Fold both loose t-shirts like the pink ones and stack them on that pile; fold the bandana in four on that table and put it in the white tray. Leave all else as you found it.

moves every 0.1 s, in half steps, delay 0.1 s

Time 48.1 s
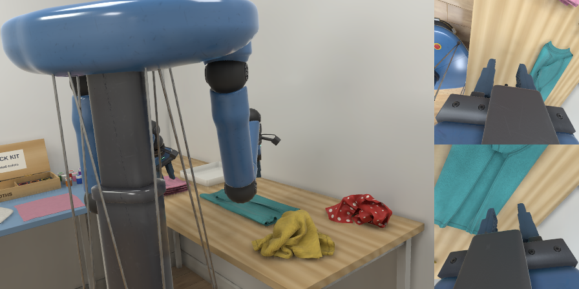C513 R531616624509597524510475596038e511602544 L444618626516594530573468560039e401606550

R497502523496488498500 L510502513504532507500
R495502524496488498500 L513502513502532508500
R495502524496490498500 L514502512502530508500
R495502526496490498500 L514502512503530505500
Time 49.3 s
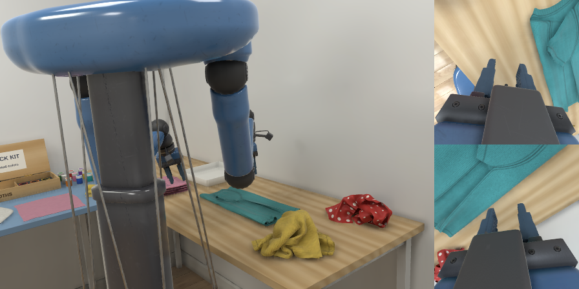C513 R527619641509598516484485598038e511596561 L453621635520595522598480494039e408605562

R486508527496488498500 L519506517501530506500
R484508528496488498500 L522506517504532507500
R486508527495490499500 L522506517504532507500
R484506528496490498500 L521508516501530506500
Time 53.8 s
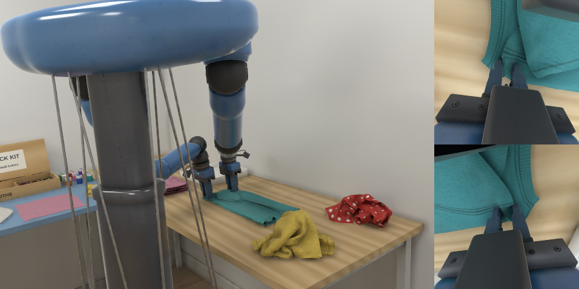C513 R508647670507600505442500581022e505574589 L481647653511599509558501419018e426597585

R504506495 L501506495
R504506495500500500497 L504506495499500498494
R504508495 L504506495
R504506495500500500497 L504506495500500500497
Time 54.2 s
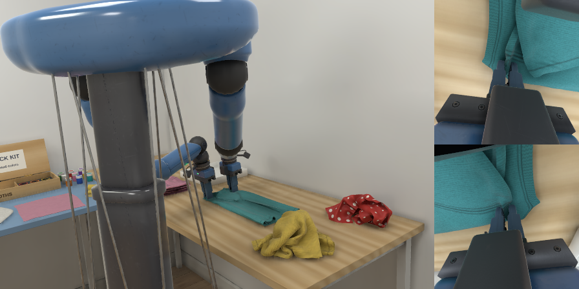C513 R508647670507600506441500581010e505576588 L481647652512599508558500419009e426597584

R506506494 L504506495
R506508494 L503506494
R506508494 L503506494
R506506494 L504506495
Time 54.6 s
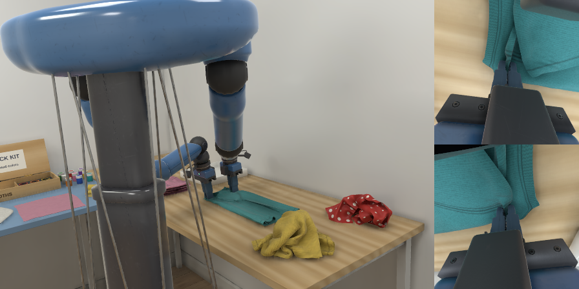C513 R509647669507600506441499581006e505577587 L482647652511599509558501419006e426597584

L502506496
R502508496
hold
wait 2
R504496495500502500500 L501496495
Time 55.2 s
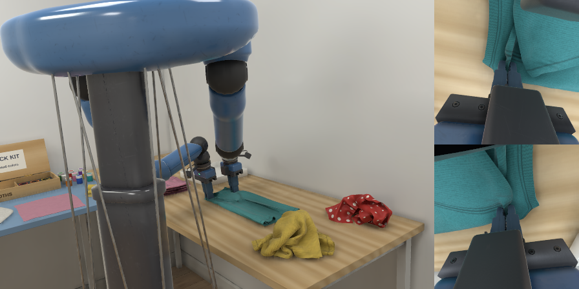C513 R509647668507600506441499581006e505578586 L482647651511599509558501419006e427597584

R508484490503502501500 L506484490499500498500
R511468487505500501500 L511468487501500497500
R510456482508500502500 L512456481502500496500
R512452481508500502500 L513452478504500495500
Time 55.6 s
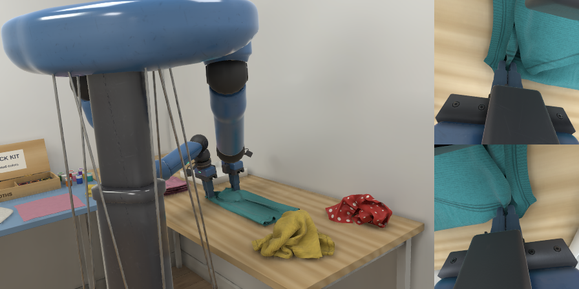C513 R511644667506599508442497581006e506582582 L483643650512599509558500419006e427598583

R515454477508500502500 L514454476502500496500
R515458477508500502500 L516458476501500495500
R516462476506500503500 L516462476501500495500
R516464476506502503500 L517464474502500496500
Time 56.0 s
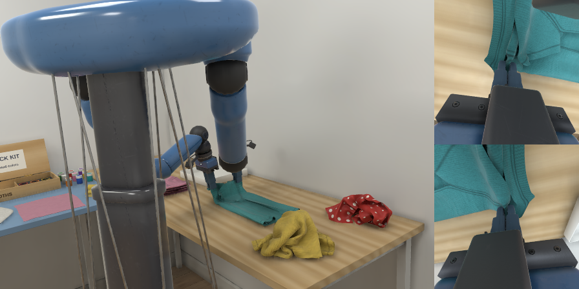C513 R513633662505599515442491581006e508588575 L486633644516598511558500419006e427599580

R518466475508502502500 L519466473502500496500
R519468473507500500500 L519468473505500497500
R519470473505500501500 L519470470505500497500
R519472470505502501500 L520472467505502497500
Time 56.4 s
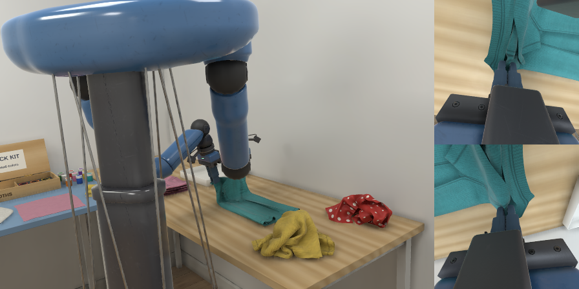C513 R517626657503598521443485581006e509592568 L490625639519597514559500419006e427599578

R523472468507502500500 L523472468505500497500
R524474465506500499500 L524474465505500497500
R524474465504500500500 L525474464505500497500
R525476464505500501500 L526476461505500497500
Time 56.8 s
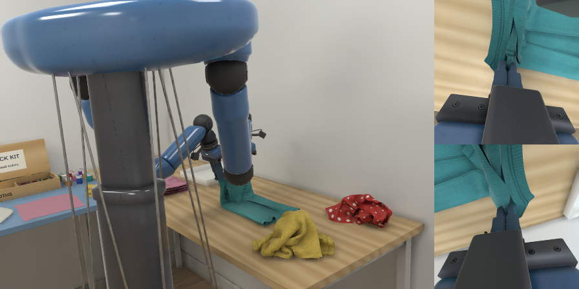C513 R522619650503597526443481580006e511595562 L495619631521596518558502419006e429599575

R527480463507500500500 L526478461505500497500
R524482465505500501500 L525482464504500495500
R521486469505502501500 L523484468
R516490476 L516488476503502498500
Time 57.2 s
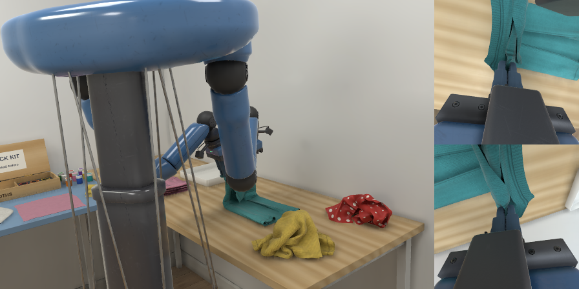C513 R528614642502595530444476579006e513598556 L501615623524595522558504419006e430600572

R511494484502500499500 L511494484
R505498492 L506498490
hold
hold
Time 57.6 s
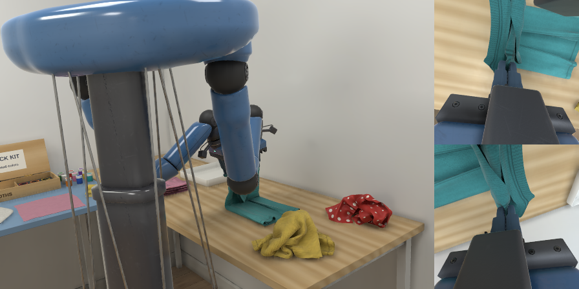C513 R531613638502595532444475579006e513599553 L504613619525594523558505418006e431600571

hold
R499498498
hold
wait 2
R499500503 L498500501500498500500
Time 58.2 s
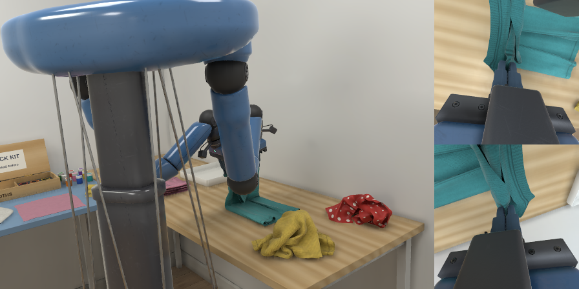C513 R530613638502595532444475579006e513599553 L504613619525594523558505418006e431600571

R497500506 L498500504 B499500498
R493500509500498500500 L495500508 B498500496
R493498511 L493498511500498500500 B497500494
R489498516500496500500 L491498512500496500500 B496501492
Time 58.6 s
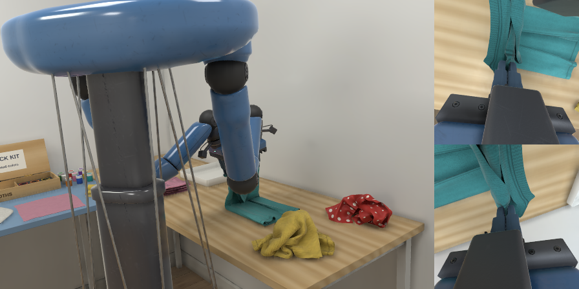C513 R530613638502595532444475579006e513599553 L504613619525594523558504419006e431600571

R486500520500496500500 L489498516500496500500 B495501489
R484498524500496500500 L486500520500494500500 B494501488
R481498527500494500500 L485500523500494500500 B493500486
R480500533501494502500 L483498526500494500500 B492501484
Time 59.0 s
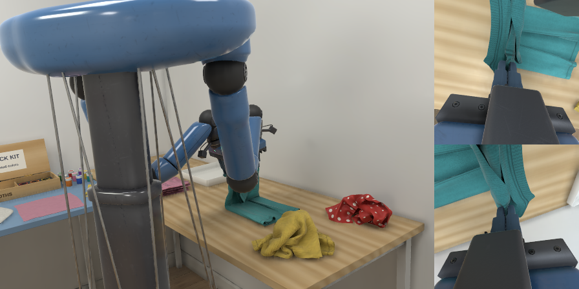C513 R530613638502595531444475579006e513598552 L504613619525594523558504419006e431600570

R477500537503494501500 L481498527502492499500 B492501483
R475498536502492499500 L481500530503492501500 B491501482
R472498540500490500500 L478500534501492502500 B490501480
R472498542500492500500 L476498535500492500500 B490501479
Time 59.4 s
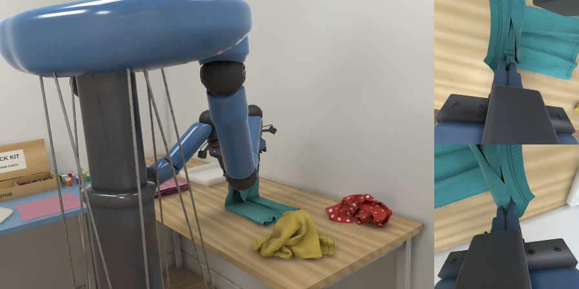C513 R530613638502595532444475579006e513595551 L504613619525594523558505419006e432600569

R470498543500492500500 L476498535500492500500 B490501478
R471498545500490500500 L476500538500490500500 B489501477
R469500546500490500500 L476500538500490500500 B488501477
R469498546502492499500 L475498536500490500500 B488501477
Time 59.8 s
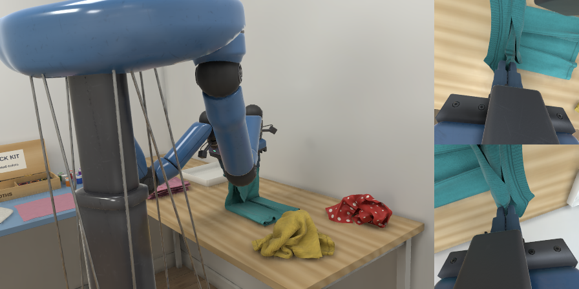C513 R530613638502595531444475579006e512591549 L504613620525594523558505419006e432599569

R469498546503492501500 L475498536500490500500 B489502477
R468498544501490502500 L476500538500492500500 B489502477
R467500547500490500500 L477500539500492500500 B489501477
R469500546500492500500 L476500538500490500500 B489501477
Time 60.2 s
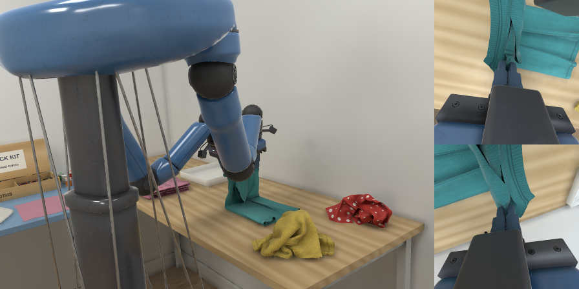C513 R530613638502595532444475579006e510587547 L504613619525594523558504419006e432599568

R473498541502492499500 L476498535503490501500 B490501478
R474498539502492499500 L477498532503492501500 B490501480
R474498539500492500500 L479500531500492500500 B491501481
R476498538500492500500 L481500530500492500500 B491501482
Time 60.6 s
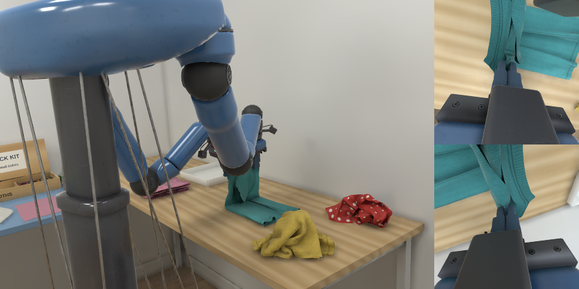C513 R530613638502595532444475579006e509581546 L504613619525594524558505419006e433599567

R478500534500492500500 L482500529500494500500 B492501483
R479500531501494502500 L485500525500494500500 B493501485
R483498526501496502500 L487498522500494500500 B494501487
R487498522502496499500 L488500519500496500500 B494500488
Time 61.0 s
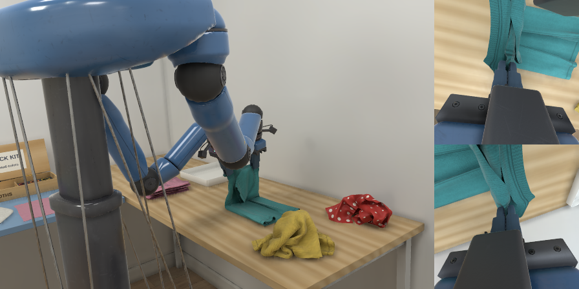C513 R530613638502595532444475579006e508576545 L504613619525594523558505419006e433599567

R488498519502496499500 L490500515500496500500 B495500490
R489500513 L492498510 B496500493
R493500511500498500500 L495498508 B497501495
R497500506 L497500506 B498500497
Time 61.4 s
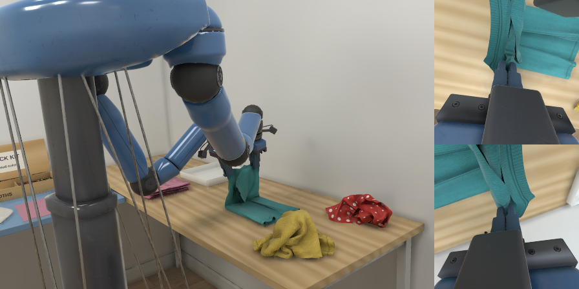C513 R530613638502595532444474579006e507573544 L504613619525594523558505419006e433599566

L498500504500498500500
R500500500
hold
hold
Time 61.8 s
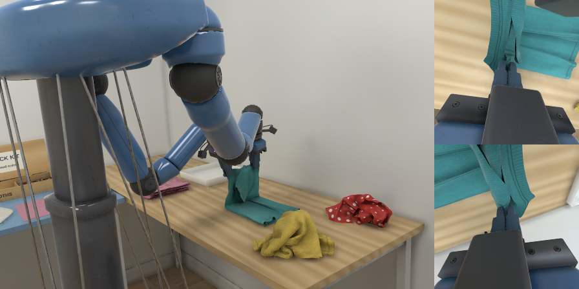C513 R530613638502595532444475579006e507573544 L504613619525594523558505419006e433599566

hold
hold
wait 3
R505502492501500502500 L506502490
R510504482 L512504481501500502500
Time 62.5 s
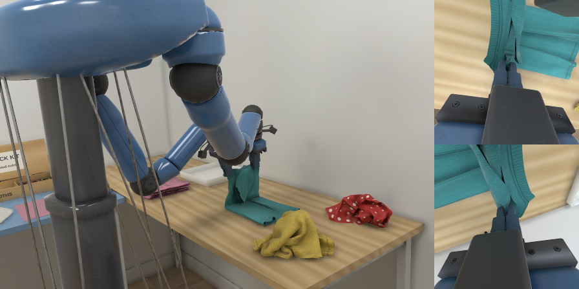C513 R530613638502595532444475579006e507573544 L504613619525594523558505419006e433599566

R519508473500502504500 L519508470502500503500
R524512465500502507500 L526512461503500505500
R525516464500500507500 L527516459503500505500
R524518465501500506500 L526518461502500503500
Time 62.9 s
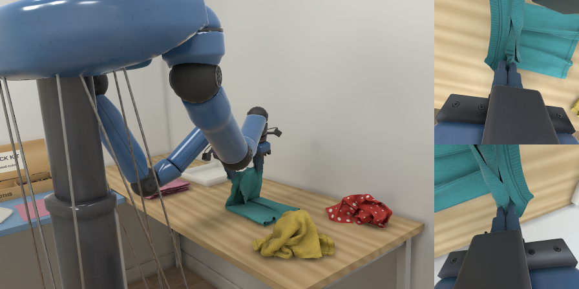C513 R534615632499595532446472579006e509576539 L508615613523594525558507419006e435599563

R522520466501502506500 L524520462502500503500
R520520467501502506500 L523522463502500503500
R521520469500502507500 L522522466502500503500
R521524469500502507500 L522522466501500506500
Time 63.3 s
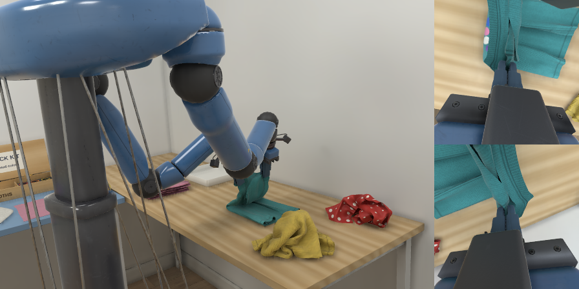C513 R539619625495594533448469579006e511581533 L514620605520594526558510419006e436599560

R521524469501502506500 L523524468
R519526470501502506500 L519526470502500503500
R519526473501500506500 L518526471502500503500
R519530473501500506500 L518528471500500504500
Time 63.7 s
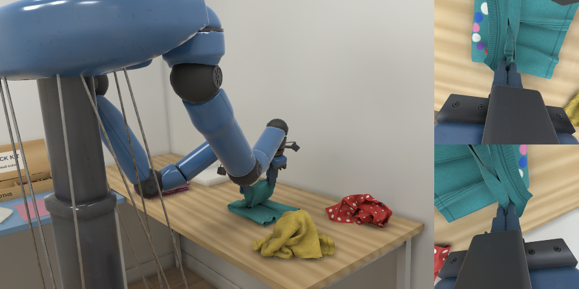C513 R544625618490594534451466580006e514584528 L518625598516595528558514420006e438599557

R517534474500500507500 L519532473
R517534474501500506500 L517534474499500503500
R515536475502500508500 L515536475499500503500
R515538477501500506500 L515538477500500504500
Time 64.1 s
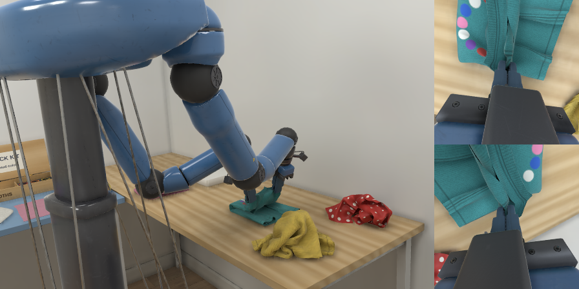C513 R548632612485593534452463580006e515587524 L522632592513595528557515420006e440598555

R512536481500500504500 L513536478
R510532482500500504500 L510532482499498503500
R508524486500500504500 L507524489
R507518491 L505516492498500501490
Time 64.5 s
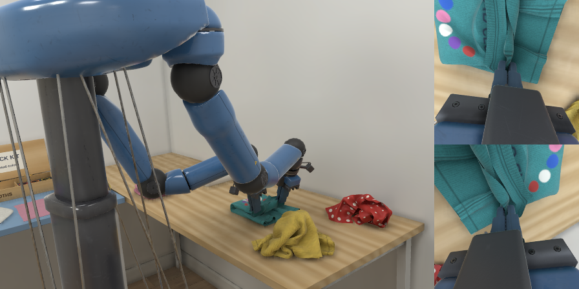C513 R550640608481592535454460579006e517588521 L525640587510595528558517420006e442597554

L501510495
R499502498
hold
hold
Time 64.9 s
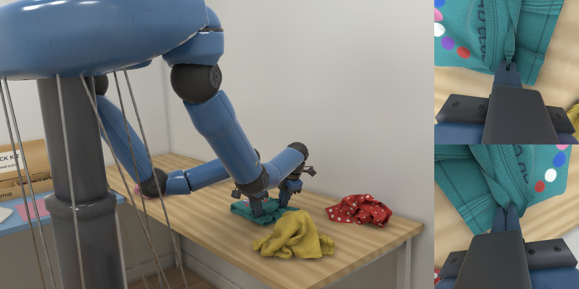C513 R551643607480592535454460579006e517588520 L526643586510596527558517420004e443597554

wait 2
R500500500501500502510 L500500500501500502511
hold
L500500500500500500500
hold
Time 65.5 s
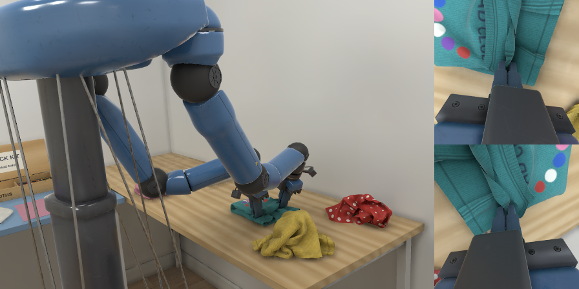C513 R551643606480591535455459579006e518588520 L526643586510596528557518420013e443597554

R500500500499500498503 L498500501500500500503
R502502499496500498500 L502500499496500500500
R504502495491502496505 L504502495488500500505
R510504489483502491500 L510504489481498500500
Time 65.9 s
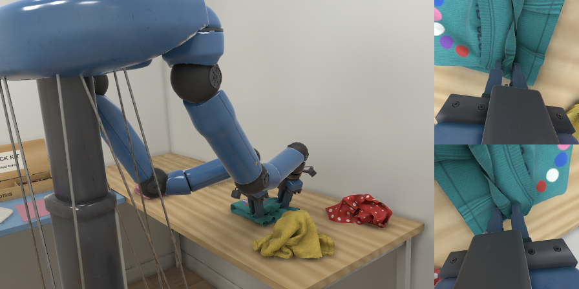C513 R551643606480592534454460580019e518588520 L526643586510596526557516420018e443597554

R515506482478500487500 L513506483475498501500
R518504475482502490500 L518504475478500499500
R520502472490504494500 L520502472486500496500
R523502468494504497500 L522500466491500496500
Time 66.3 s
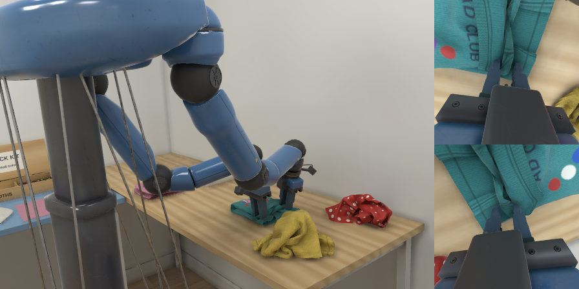C513 R554644603488597522453475585024e518586523 L529644583510599511558504419023e446595556

R524500465496504498500 L525498464492500495500
R525498464497504499500 L525498464493500492500
R524498465497506499500 L524498465495500491500
R523496468499506498500 L519496470497500490500
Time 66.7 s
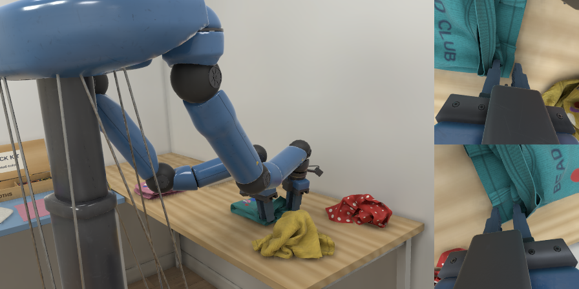C513 R560644595490598519455478587024e519588520 L534644575514599505558496419023e449594555

R519492473500506500504 L513492478497500490504
R516482476500508500500 L504482484498498492500
R515472477500510500507 L499472487498498492507
R514466480500512500500 L493466488498500492500
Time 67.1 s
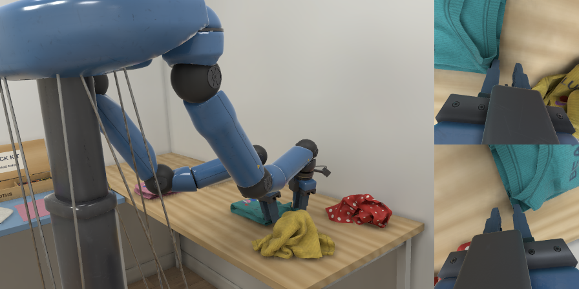C513 R564642589491598519460479589028e519590516 L537642570520598503558491419027e447595554

R513464483499512498500 L489464490499500494500
R512466481500512496500 L489466493
R512468481499512494503 L487468498502500499504
R509470481498514492500 L485470502
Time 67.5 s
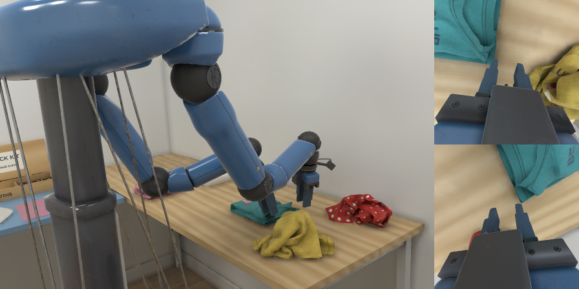C513 R567634585495598520468479592031e519591513 L535634567524597502558487419030e445596553

R508470479499514491500 L482470506504500500500
R506470478499514491500 L479470508
R506470478497514490504 L478470510503500501503
R504470479497514490500 L476470514504500500500
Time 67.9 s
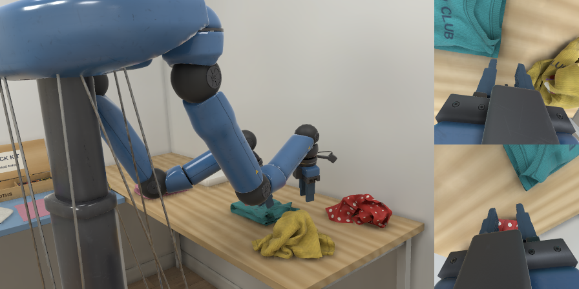C513 R569628580503598520477482596034e517593511 L532628568525597505558489419034e443597552

R502470480499514491500 L473470518
R499474479498512492500 L473474521502500499500
R499478479499510494500 L474476520503498501500
R498482485500508496500 L479482515503500501500
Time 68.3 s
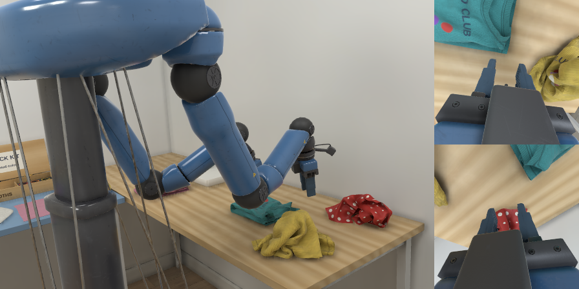C513 R570621575512598517486485598038e515595509 L526621572526596507558490419037e440598553

R499486491500508496503 L486486511502500499503
R500492496 L492492507
hold
hold
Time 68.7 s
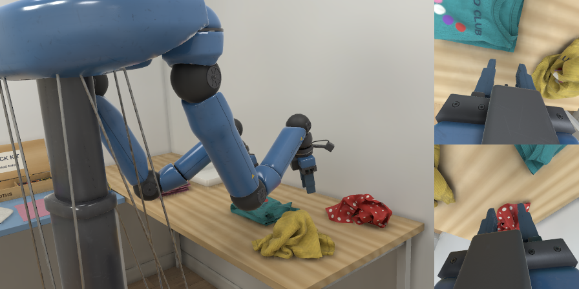C513 R570618573516597516491485598038e514595508 L522618575526596508558491419040e439599554

hold
hold
hold
R500498500 L500498500
R500490500e500490500 L500490500e502490499
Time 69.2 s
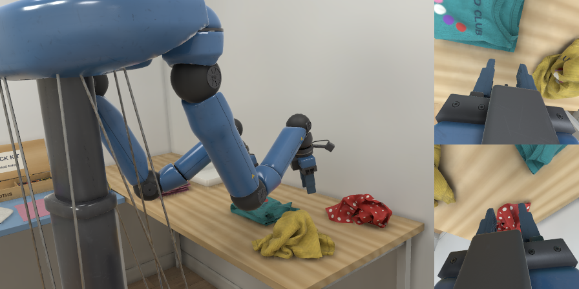C513 R570618573516597516491485598041e514595508 L522618575526596508558491419040e439599554

R500476500e500476500 L500476500e500476500
R500460500e501464502 L500462500e502464499
R499450498e502458503 L499452498e504458500
R499448498e502456503 L499448498e504456500
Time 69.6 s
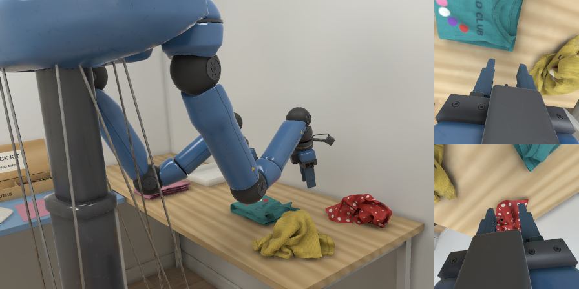C513 R570612573516597516491485598041e514591509 L523612575526596508558491419040e439594554

R500456500e501458502 L500454500e502458499
R500462500e498460501 L500460500e500460500
R500460500e500460500 L500460500e500460500
R500460500e500460500 L500460500e500460500
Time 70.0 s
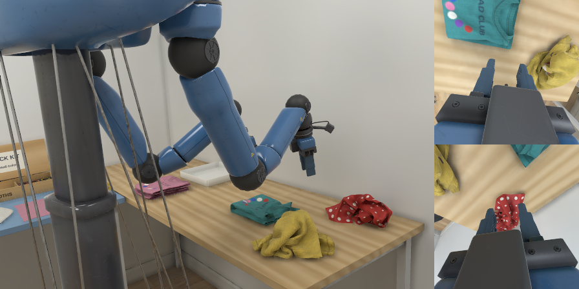C513 R570602573516597516491485598041e515581509 L522602575526596508558491419040e439585554

R500460500e500460500 L500460500e500460500
R498462501e498460501 L500462500e500460500
R498460501e498460501 L500462500e500460500
R500462500e499460498 L500464500e497460499
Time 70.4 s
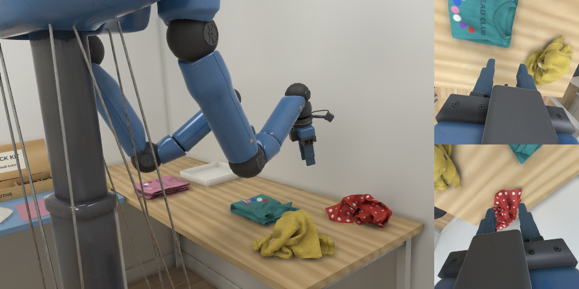C513 R570593573516597516491485598041e515572509 L523593575526596508558491419040e439576554

R500472500e496462498 L500472500e495462499
R499488498 L499486498
R499498498 L497498499
hold
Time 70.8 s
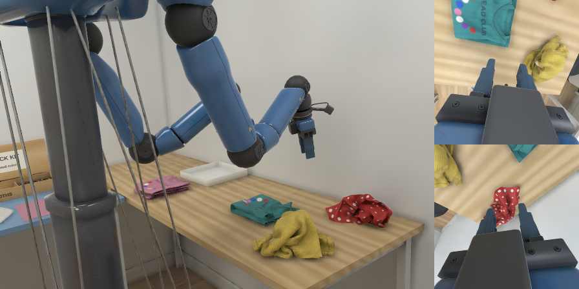C513 R570588573516597516491485598041e514565508 L522588575526596508558491419040e439569554

hold
hold
hold
B501503495
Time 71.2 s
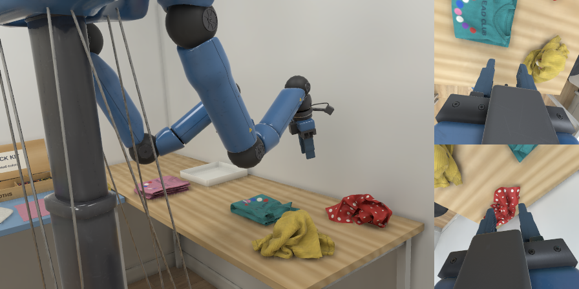C513 R570588573516597516491485598041e514566508 L522588575526596508558491419040e438569554

B503509486
B505517474
B507524463
L498500504500500500500 B509531452
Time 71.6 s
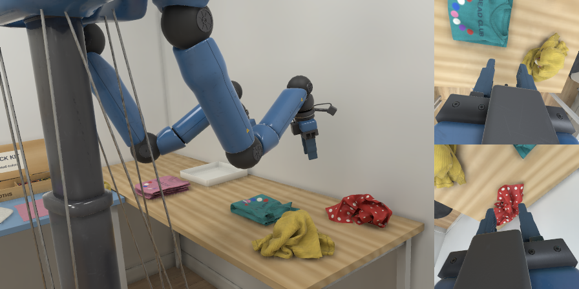C513 R572588569516597516496485599041e513566508 L524588574526596507553492416040e439569557

L498498504 B511537443
B513541436
B515544431
B516546427
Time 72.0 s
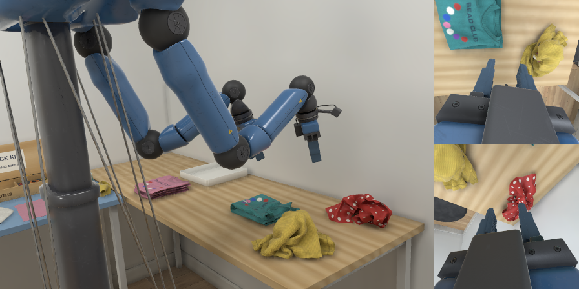C513 R573588558519597512514485598041e505566509 L528588571527596502537492408040e441569569

B516547424
B516547424
B516546427
L500500500 B515544430
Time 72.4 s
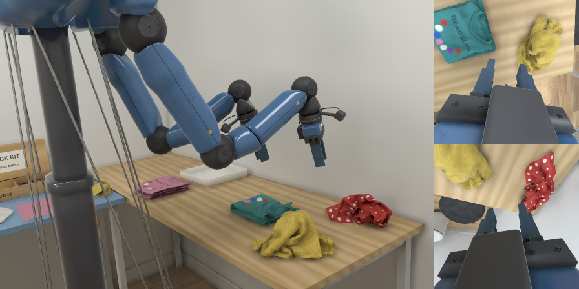C513 R573588544521597507536485592041e496566511 L532588567527596496515492401040e447569584

B513540435
B511536442
B510531451
B508524461
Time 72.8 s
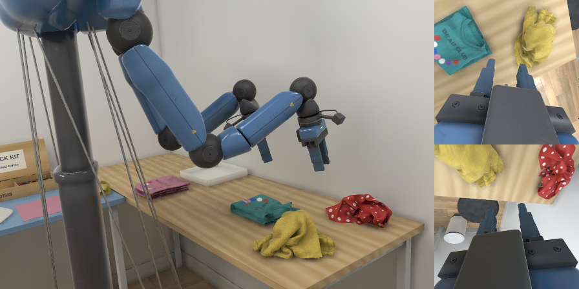C513 R571588532522597503553485583041e488566515 L535588563525596491496492400040e455569596

B505517472
B502510484
hold
hold
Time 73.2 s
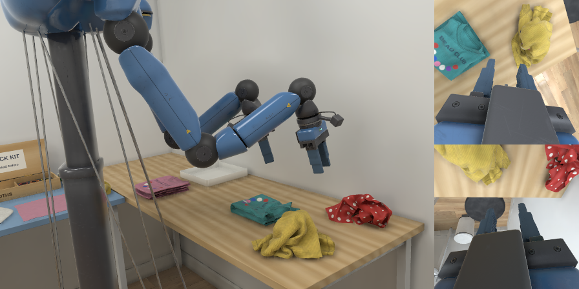C513 R570588528522597501559485579041e485566517 L536588561525596489488491401040e460569601

hold
hold
hold
hold
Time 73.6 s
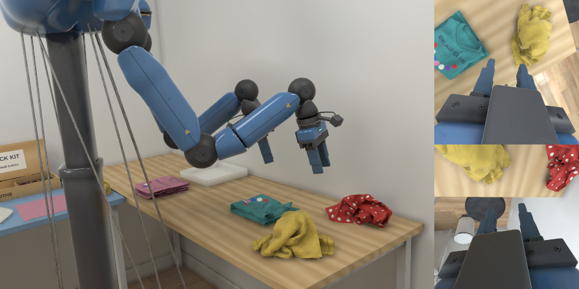C513 R569588527522597502559485579041e485566517 L536588560525596489489492401040e460569601

R493500504501506502500 L502500511500508500500
R482500506504512502500 L504500519503516501500
R476500510504518502500 L507500528504524502500
R470500513506524503503 L509500534505530501503
